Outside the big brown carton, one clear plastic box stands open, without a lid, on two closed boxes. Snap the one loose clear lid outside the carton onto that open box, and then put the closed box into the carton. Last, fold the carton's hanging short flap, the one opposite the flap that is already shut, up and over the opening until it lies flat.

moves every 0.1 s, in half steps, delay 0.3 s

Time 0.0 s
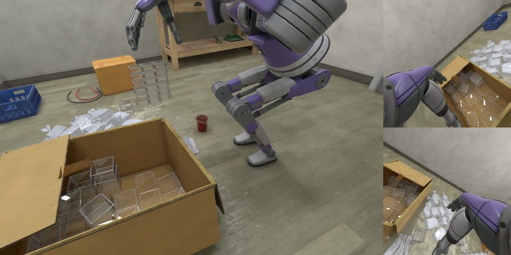C535 R457525500500600500403500476096t515488623i521606624m504606625r487607622e510476577 L477525389500600500597500523096t515512623i521394624m504394625r488393622e548511346

hold
R500504500e506492497 L500504500e486522501
R500514500e515486493 L499514502e467560507
R500522500e519486490 L500524500e455582512
R500522500e517486489 L500522500e458576514
R500512500e512486491 L501512498e469552515
Re507490495 Le483526511
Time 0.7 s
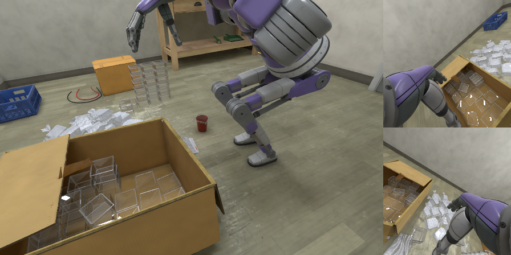C535 R457527500500600500403500476096t515488623i521606624m504606625r487607622e511475576 L477527390500600500597500523096t515512623i521394624m504394625r488393622e544516346

hold
hold
Ri500501500
Rt500495498i500506497m500503498r500501500
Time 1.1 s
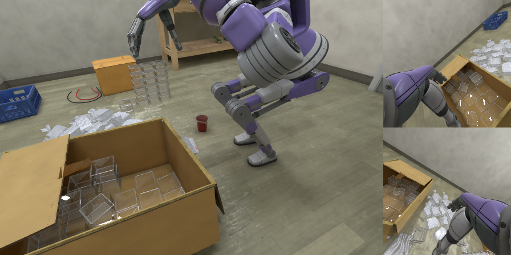C535 R457529500500600500403500476096t515488623i521606624m504606625r487607622e514472574 L477530389500600500597500524096t515512623i521394624m504394625r488393622e538528349

Rt498487494i500514492m500510494r500506497
Rt500481488i500521486m500518488r500515491
Rt501482486i500520484m500518487r500517488
Rt499489489i500512488m500512490r500516487
Rt499495494m500507494
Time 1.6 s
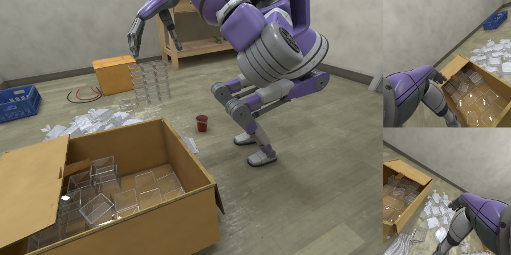C535 R457529500500600500403500476096t514479620i521613621m504613621r487610620e514472574 L477530389500600500597500523096t515512623i521394624m504394625r488393622e538528349

Rt500498497m500504497r500506495
Rt501499499
R498506504
R491520509500496500500
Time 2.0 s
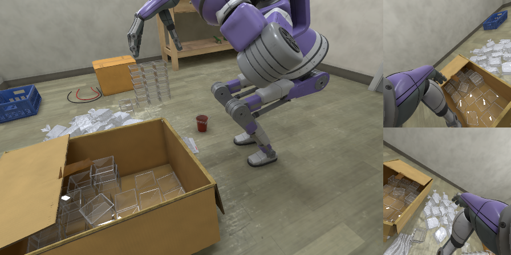C535 R457529500500600500403500476096t514465607i521629607m504629609r487629606e514472574 L477530389500600500597500523096t515512623i521394624m504394625r488393622e538528349

R483540518500490500500
R475566530500486500500
R470586538500482500500
R475596541500480500500
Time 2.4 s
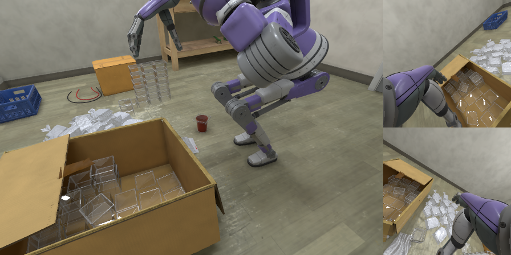C535 R456532502500600500403500475096t515464606i521630607m504630608r487631605e514473575 L477530389500600500597500523096t515512623i521394624m504394625r488393622e538528349

R483602543500478500500i500500501m500499501
R495606543500478500500t500500501
R504602539499480502500t500501501r500499501e526648539
R512588527501482503500i500499501e533684527
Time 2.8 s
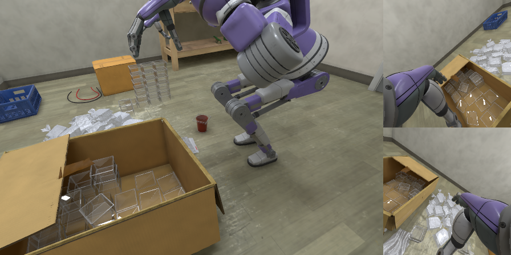C535 R451550509501600500408501462096t515464606i521630607m504630608r487631605e511488582 L477530389500600500597500523096t515512623i521394624m504394625r488393622e538528349

R517574519502484501500
R524572522501486498500i500498501r500499501
R532580524500482500500t500501501m500499501
R545592527500480500500t500500501m501500500r500499501
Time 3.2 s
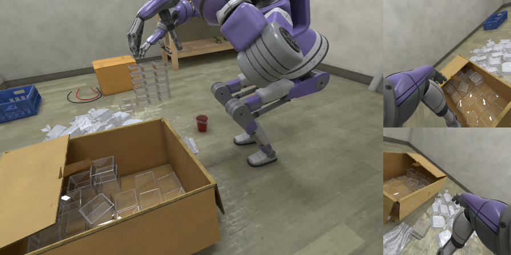C535 R452570516500600500414499449096t515465607i521629608m504629609r487630606e516519590 L477530389500600500597500523096t515512623i521394624m504394625r488393622e538528349

R555598525502480501500t500503502i500497502m500499501r500499501
R558592523502482501500t500502502i500499501m500498502r500498501
R564588521501482498500t500503502i500498501m500498501
R567586519501480498500t500507505i500496502m500497501r500498501
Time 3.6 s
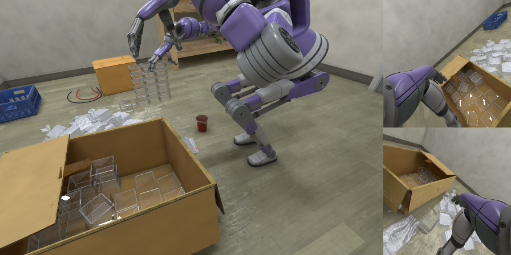C535 R459587521500600499421500438096t515465608i521627609m504629609r487629607e530544588 L477530389500600500597500523096t515512623i521394624m504394625r488393622e538528349

R570588518500480500500t500501500i500499500m500499500r500499501
R570588518500482500500t500504503i500497502m500498502r500499502
R570588518500482500500t500498500i500501501m500499502
R570586518500482500500t500502501i500500501m500499500r500498501
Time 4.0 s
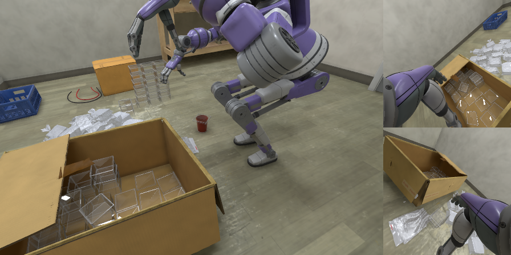C535 R473606525500600500431500428096t515471612i521624611m504626611r488627608e547551586 L477530389500600500597500523096t515512623i521394624m504394625r488393622e538528349

R570588518501482498500t500511506i500494503m500496501
R568586517501482498500t500501500i500498501m500499500r500498501
R566588518500482500500t500503502i500497502m500499502
R565590519502484501500t500493497i500503500r500499501
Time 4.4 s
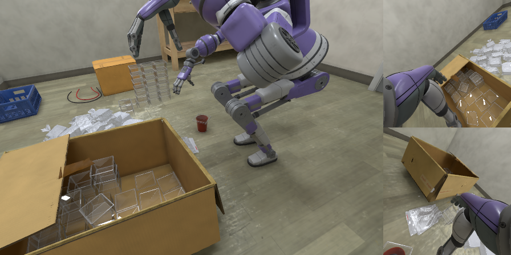C535 R488624529500600499441500420096t515471613i521624612m504625612r488625609e559550585 L477530389500600500597500523096t515512623i521394624m504394625r488393622e538528349

R560592519502486501500t500498499i501500500m500501500e504520489
R557594520500488500500t500508504i500494503m500497501e511534479
R549592520500490500500t500498499i500501500m500500501
R542586519500492500500i500503499m500500501
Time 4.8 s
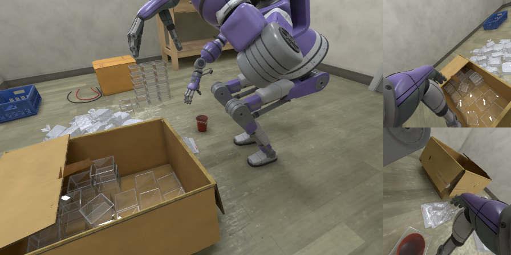C535 R502643533500600500451500413096t515473615i521622614m504623614r488624610e560549585 L477530389500600500597500523096t515512623i521394624m504394625r488393622e538528349

R531570515
R518546510
R507524504
hold
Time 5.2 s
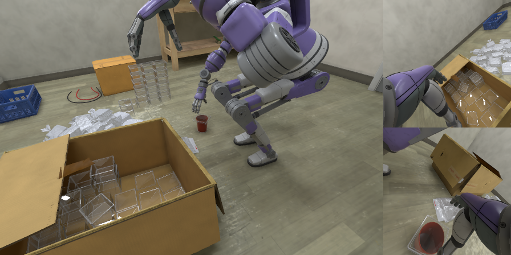C535 R511662537500600500456500410096t515472614i521622614m504623615r488623611e564558579 L477530389500600500597500523096t515512623i521394624m504394625r488393622e538528349

hold
hold
hold
R499518502t500503501i500498501m500498501r500498502
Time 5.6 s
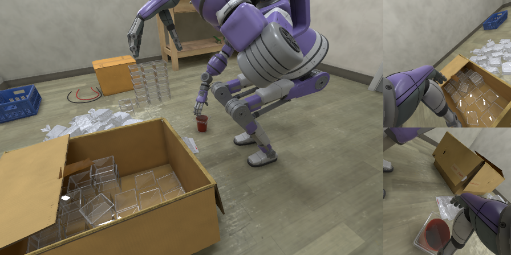C535 R513667537500600500456500410096t515471613i521623614m504623615r488623611e565562575 L477530389500600500597500523096t515512623i521394624m504394625r488393622e538528349

R496538503t500503502i500496502r500494505
R494560503t500502501m500498502r500499501
R495570502t500502501i500495503m500495503r500495503
R497562501t500502501i500496503m500495504r500496503
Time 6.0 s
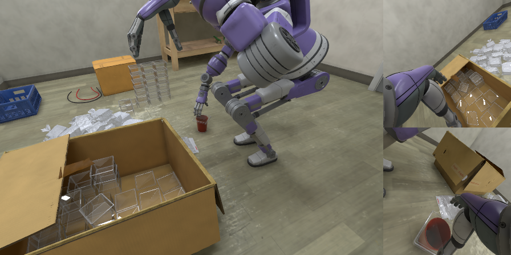C535 R513669538500600500457500410096t515472614i521622614m504622615r488622612e565563574 L477530389500600500597500523096t515512623i521394624m504394625r488393622e538528349

R498546499t500503502m500495504r500496503
R500524500t500503502i500498502m500497502
R500508500t500503502
Rt500503501i500497501m500498500
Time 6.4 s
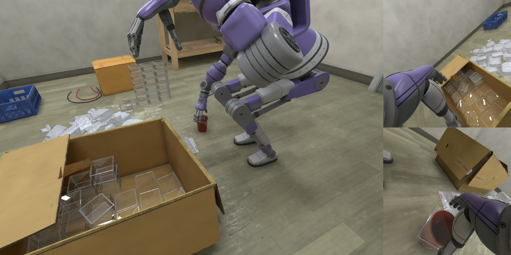C535 R512682538500600500456500410096t515475616i521616618m504617619r488617616e562574565 L477530389500600500597500523096t515512623i521394624m504394625r488393622e538528349

Rt500499500i500497502m500498502r500497502
Rt500505503i500493505m500493505r500492505
Rt500510506i500490506m500489505r500487505
Ri500488504m500488502r500488503
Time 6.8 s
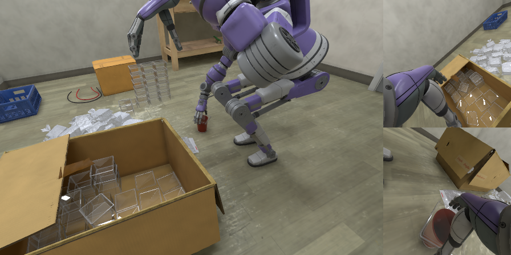C535 R512684538500600500456500410096t515479618i521613619m504614620r488616617e561576563 L477530389500600500597500523096t515512623i521394624m504394625r488393622e538528349

Rt500511504i500494502m500495501r500495501
Rt500502500i500499500
Rt500514504i500497501m500499500r500499500
Rt501521506i500492503m500495501
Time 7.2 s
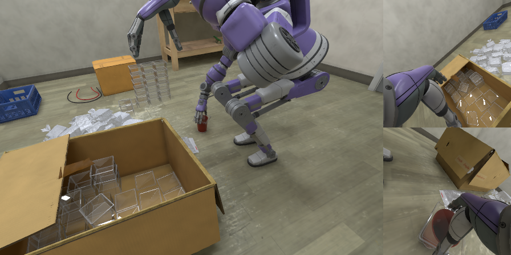C535 R512684538500600500456500410096t515482621i521605624m504603625r488603622e561576563 L477530389500600500597500523096t515512623i521394624m504394625r488393622e538528349

Rt501527506i500489503m500494500r500497501
Rt501525506m500494501r500496501
hold
Rt500523505i500488503m500493501r500496501
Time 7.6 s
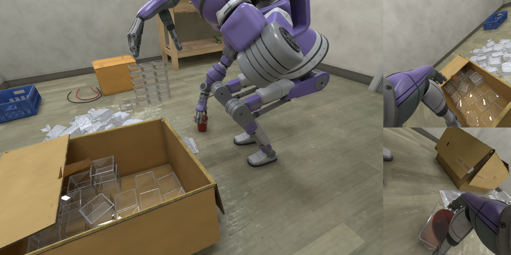C535 R512684538500600500456500410096t515484622i521606624m504603625r488603621e561576563 L477530389500600500597500523096t515512623i521394624m504394625r488393622e538528349

hold
hold
R500484500 L495520504501498498500e509502496
R496462498 L491544509502496496500t500499500r500501500e516498495
R483440493500504500500 L485570515503494495500i500501500m500501500e523500492
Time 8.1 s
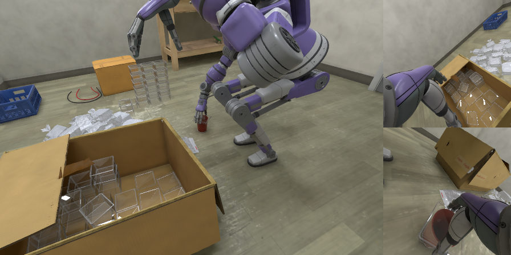C535 R512683538500600500456500410096t515485622i521605624m504603625r488603622e561576563 L477530389500600500597500523096t515512623i521394624m504394625r488393622e538528349

R468428483500510500500t500519503i500490502m500493500 L483588518501492494500t500498501i500502501m500503500r500503500e514514496
R445434468499516502500t500489497i500505498m500503499r500500499 L486602522502492492500i500502501e503530504
R425448457497522501500t500485497i500507498 L491608525504492493500t500496501i500504501r500502500
R446472470498516499500 L496568516503494495500t500495501i500503501r500503500
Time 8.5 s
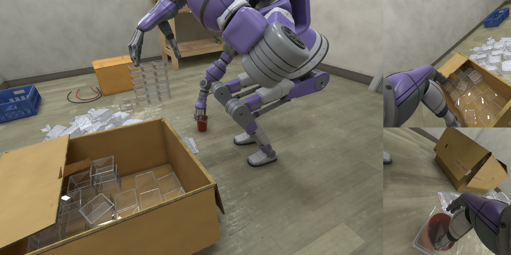C535 R510676538500600501455501410076t515505627i521595627m504597626r488600622e563571569 L475538391503600501597497526096t515511623i521395624m504394625r488394622e541527348

L499524506501498498500t500489502i500505501m500502500
R499498497500502500500 L500500500t500499500i500498499m500503500
Lt500495501i500499499
Lt500505499i500493498
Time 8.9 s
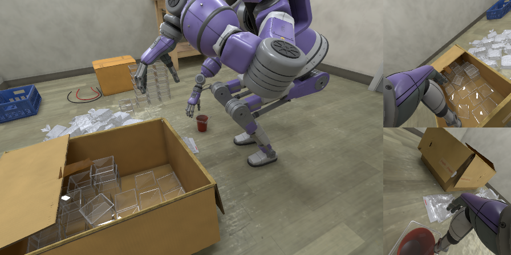C535 R498666531500600500445500416089t515495625i521599626m504600625r488600622e557566575 L473557395508600503595491531093t515507624i521401626m504397625r488397622e541534349

Rt500499500i500501500m500501500r500501500 L500500500i500496498
R509506505500498500500t500494499i500506499m500506500r500507500
R520512513500494500500t500489495i500512495m500512497r500512497
R531518519500492500500t500485493i500515492m500516493r500516493
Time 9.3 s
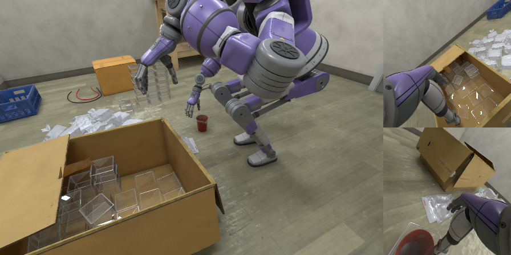C535 R498665531500600500444500417092t515494624i521600625m504600625r488600622e557566574 L473557395508600503595492531086t515503625i521404627m504399625r488399622e541534349

R534522521500490500500t502484491i500515490m500517490r500516490
R537524520500490500500t500489494
R536524522500490500500t501495497i500503497m500501499r500501499
R532528520500490500500t499504502i500496503m500495504r500496503
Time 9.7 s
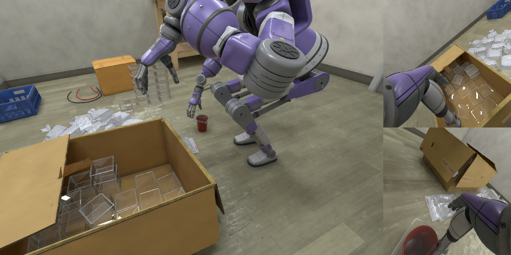C535 R502667533500600500447500415096t515482620i521611622m504612622r488612619e559566574 L473557395508600503595492531090t515507624i521404627m504399625r488399622e541534349

R527534517500492500500t499499499i500500501m500499501r500500501
R518538512t499503501i500499501m500499501r500499501
R512542507500498500500t500503501i500498501m500498501r500497502
R504540502500498500500t500500499i500498501m500499500r500498501
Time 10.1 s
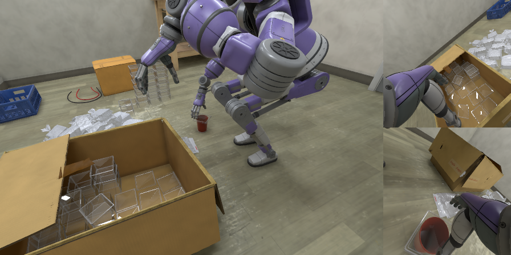C535 R509673537500600500454500411096t516473615i521619616m504619617r488619614e562568572 L473557395508600503595492531090t515507624i521404627m504399625r488399622e541534349

R502538501t500502501i500497502m500497502r500497502
R500524500t500505502m500499500
R500510500t500499500i500499501m500500501r500499500
Rt500501501i500499501m500499501r500499500
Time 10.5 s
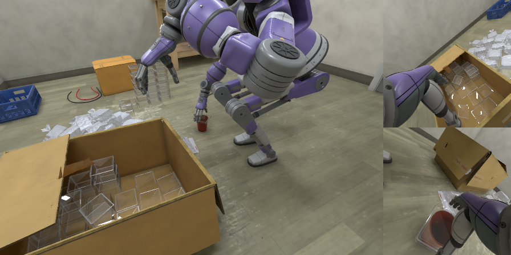C535 R512681539500600500456500410096t515476616i521617617m504617619r488617615e562574565 L473557395508600503595492531090t515507624i521404627m504399625r488399622e541534349

Rt500504502i500496502m500498501r500496503
Rt499500500i500498501m500499501r500497503
R500500500t500504502i500493503m500494503r500496503
Rt500508505i500490505m500489505r500492503
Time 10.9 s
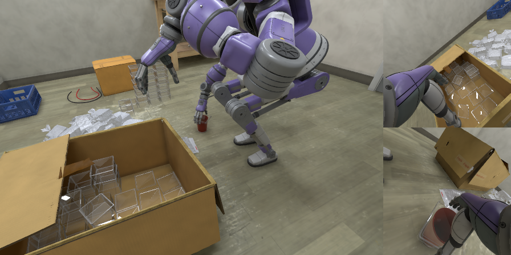C535 R512684539500600500456500410096t515477617i521615619m504617620r488616616e561576563 L473557395508600503595492531090t515507624i521404627m504399625r488399622e541534349

Rt500510505i500489505m500487504r500488503
Rt500510504i500492503m500490502r500495502
Rt500506501i500498500m500502499r500498500
Rt500516503i500495501m500502499r500498500
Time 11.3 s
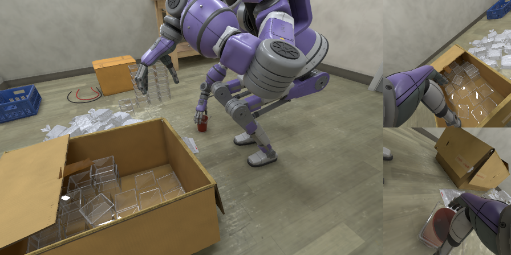C535 R512684539500600500456500410096t515482620i521608623m504610623r488610620e561576563 L473557395508600503595492531090t515507624i521404627m504399625r488399622e541534349

Rt500524504i500490502m500498500r500497501
Ri499488503m500496501r500495501
Ri499486503m500495501r500493502
Ri499487504
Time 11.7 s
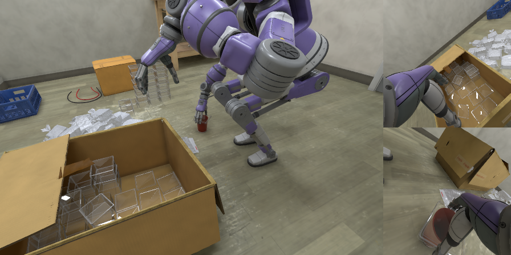C535 R512684539500600500456500410096t515486622i521606623m504606624r488605621e561576563 L473557395508600503595492531090t515507624i521404627m504399625r488399622e541534349

hold
Rr500495501
hold
Li500495498
R500492500 L498514504501498498500
R500480500 L496532507t500499500i501493498m500501500r500501500
R496460500t498519503i500485504r501494501 L494558515502496496500i501495498
